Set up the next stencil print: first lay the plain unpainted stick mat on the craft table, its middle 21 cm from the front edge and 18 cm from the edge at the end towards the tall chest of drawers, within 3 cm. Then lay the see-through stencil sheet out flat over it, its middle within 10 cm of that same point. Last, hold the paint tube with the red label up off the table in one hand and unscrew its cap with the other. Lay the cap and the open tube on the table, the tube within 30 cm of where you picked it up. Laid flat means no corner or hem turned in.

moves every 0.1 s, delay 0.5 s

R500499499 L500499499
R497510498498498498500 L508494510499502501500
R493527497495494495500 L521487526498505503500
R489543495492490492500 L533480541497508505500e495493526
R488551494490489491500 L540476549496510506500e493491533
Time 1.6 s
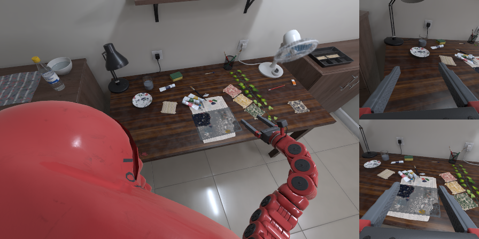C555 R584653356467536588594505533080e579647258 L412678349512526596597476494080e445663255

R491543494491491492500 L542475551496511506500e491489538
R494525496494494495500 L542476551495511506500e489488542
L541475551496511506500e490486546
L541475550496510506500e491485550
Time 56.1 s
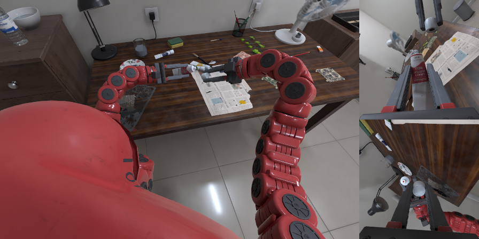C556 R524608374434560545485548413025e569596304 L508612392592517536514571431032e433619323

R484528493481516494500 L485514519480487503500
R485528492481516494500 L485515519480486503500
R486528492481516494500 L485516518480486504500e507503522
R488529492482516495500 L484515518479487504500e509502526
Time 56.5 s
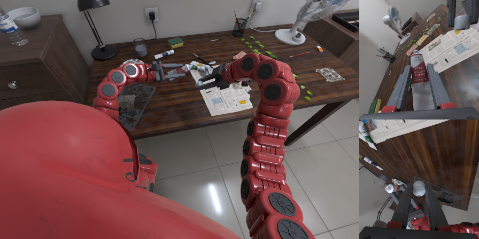C556 R518619372447574540470527409025e559597305 L502618400584531544524551418032e433614324

R488533493484514495500 L483512519480487503500
R489537494487512496500 L483513518479487503500
R493540495492507497500 L485515518479486503500e518486523
R495538496 L487517517479486504500
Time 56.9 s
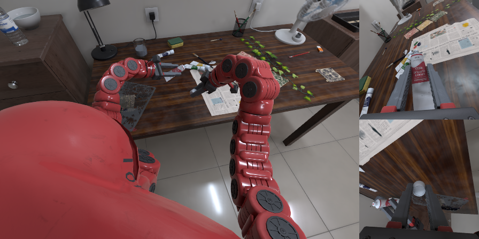C556 R513629370458585531455510411025e549596307 L497624407576545547536532412032e436611328

R497530498 L488517517480486503500
R499523499 L494521514481488503500
R501513499 L502529516487491503500
L510539518
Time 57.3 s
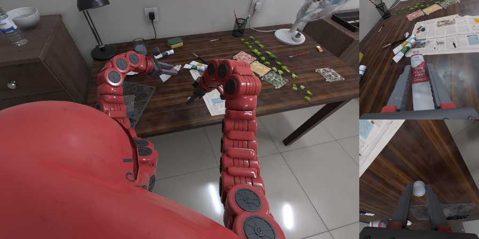C556 R510642369465591523444499417025e541598308 L492629413567558546548512413032e440609336

L512540516
R500499499 L511533513
L507525507
L505519503
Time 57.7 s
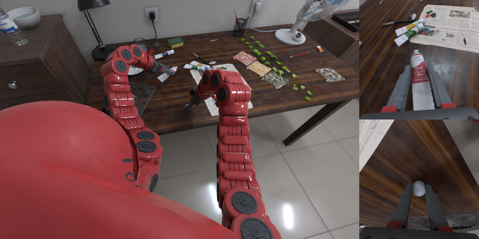C556 R510650368465591523444499417025e540604307 L490636419561568541558497419032e448604343

L503511501
R500498499500500500517 L502504500500500500514
L501500499500500500500
hold
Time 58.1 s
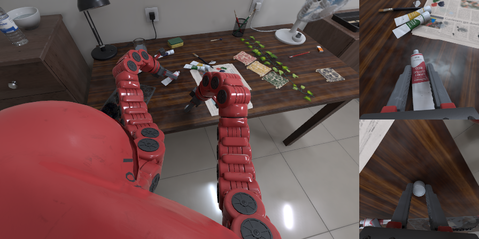C556 R510650368465591523444499417025e540604307 L493649424559570540559496420032e454608347

L500499499
hold
hold
hold
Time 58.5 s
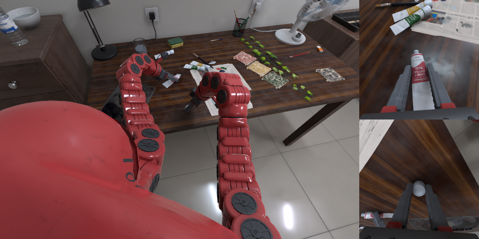C556 R510650368465591523444499417036e540604307 L494651424559570540559496420045e455610347

R505479495501500501500 L496478495
R510459492502500502538 L492458492500500500534
R512441492504500505500 L488442488
R509436493505500508500e524466496 L487438485
R505434496506500510500e523463493 L485439484
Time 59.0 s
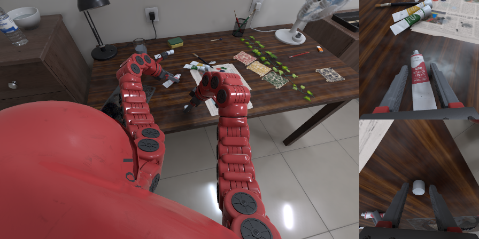C556 R510650368465591523444499417042e540604307 L494651424559570540559496420046e455610347

R501436498507500511500e517464493 L484443484
R500453498505500508500 L489458488e489477501
R500474498
L499491496
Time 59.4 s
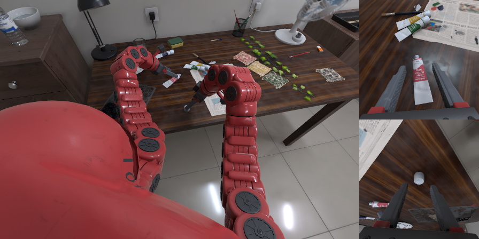C556 R513635366462588526444500417061e546598306 L491636421559570541560497420069e452602346

hold
hold
hold
hold
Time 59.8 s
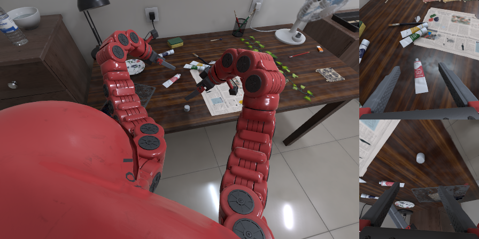C556 R513618366453582532444500417080e551588304 L487621418559570541560497420080e448594345

hold
hold
hold
hold
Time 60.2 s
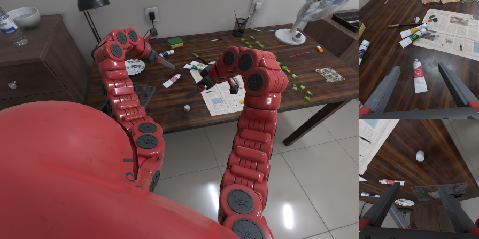C556 R513618366453582532444500417080e551588304 L487621417559570540559496420080e447594345

hold
hold
L500498499
hold
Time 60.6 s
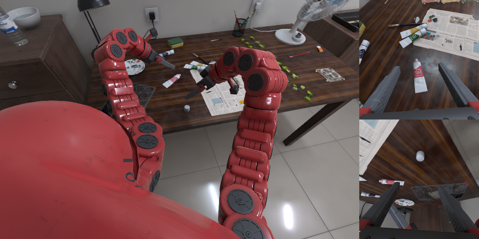C556 R513618366453582532444500417080e551588304 L487621417559570540559496420080e447594345

hold
hold
hold
hold
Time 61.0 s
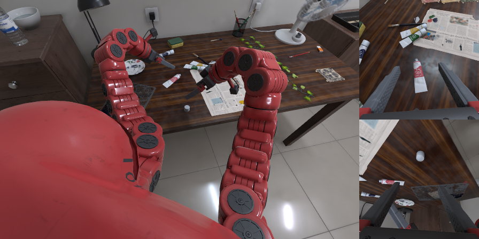C556 R513618366453582532444500417080e551588304 L487621417559570540559496420080e447594345

done
